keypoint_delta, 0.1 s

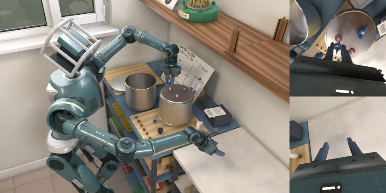R 360 974 909, 74 64 21, 27 0 -96, 60. L 146 865 1320, 0 100 1, 82 1 -57, 23. Base. Camera 1108, 0 59 81, 100 0 0

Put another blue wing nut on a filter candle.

R500500500 L502504502491500506509500494 B500500500
